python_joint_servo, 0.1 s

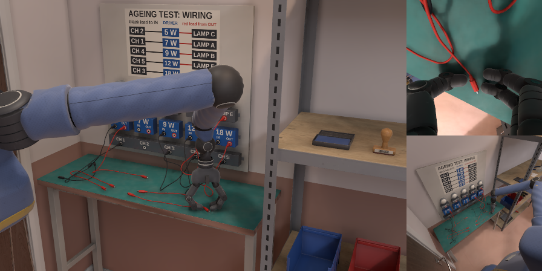R joints 109 59 -135 103 -65 4 -172, 671 -522 2, -6 -4 -100, 54 -84 0, 26, tips 0 -24 158, 15 25 158, -15 24 160. Torso joints 687. Base. Camera -706 -1167 817, 86 41 -32, 43 -90 0
arm.servo_j([1.904, 1.027, -2.352, 1.794, -1.134, 0.066, -2.996])
arm.gripper.move(0.026)
arm.move_thumb(0.000, -0.024, 0.158)
arm.move_index(0.015, 0.025, 0.158)
arm.move_middle(-0.015, 0.024, 0.160)
torso.move(0.687)
base.move(0.000, 0.000, 0.000)

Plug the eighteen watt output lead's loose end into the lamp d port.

arm.servo_j([1.899, 1.024, -2.353, 1.791, -1.132, 0.068, -2.996])
arm.gripper.move(0.019)
arm.move_thumb(0.000, -0.021, 0.158)
arm.move_index(0.015, 0.021, 0.160)
arm.move_middle(-0.015, 0.021, 0.160)
